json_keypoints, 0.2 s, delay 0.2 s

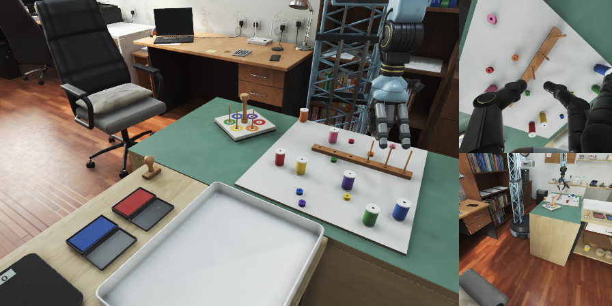R 648 59 923, 8 1 -100, 97 21 8, 32, tips 0 -29 176, 30 125 157, 0 26 178, -30 124 157. Base. Camera 1555 -166 1390, -80 -23 -56, -26 96 -2
{"arm": {"points": [638.4, 57.0, 1043.0, 623.0, 53.1, 921.2, 673.8, 64.1, 925.6], "thumb": [0.0, -29.2, 176.2], "index": [30.3, 124.8, 156.9], "middle": [0.0, 26.2, 178.2], "ring": [-30.3, 124.3, 157.0]}, "base": [0.0, 0.0, 0.000]}

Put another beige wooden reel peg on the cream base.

{"arm": {"points": [638.0, 56.8, 1035.8, 623.3, 53.3, 913.9, 673.8, 64.1, 918.6], "thumb": [0.0, -28.8, 176.1], "index": [30.3, 124.9, 157.2], "middle": [0.0, 25.5, 178.7], "ring": [-30.3, 123.6, 157.6]}}
